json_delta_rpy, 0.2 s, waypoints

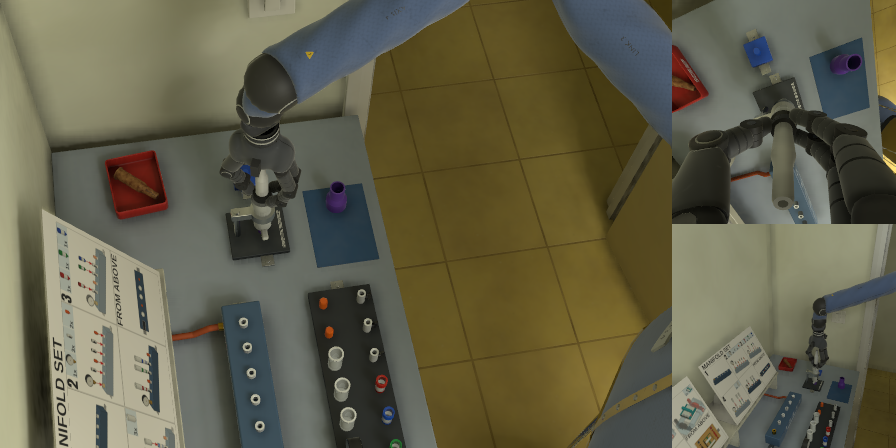R 855 -103 959, 0 0 -100, -96 -27 0, 21, tips 0 -25 175, 15 16 177, -15 20 178. Base. Camera 364 720 2558, 19 -45 -87, -88 -47 5

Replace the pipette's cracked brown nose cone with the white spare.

{"arm": {"position": {"x": 0.5, "y": 3.0, "z": 0.7}, "rotation": {"roll": 0.0, "pitch": 0.1, "yaw": -25.5}, "grip": 0.04, "thumb": {"thumb_x": 0.0, "thumb_y": 27.5, "thumb_z": -12.4}, "index": {"index_x": 0.0, "index_y": -20.3, "index_z": -9.5}, "middle": {"middle_x": 0.0, "middle_y": -26.8, "middle_z": -11.0}}, "base": {"forward": 0.0, "left": 0.1, "turn_left": 0.0}}
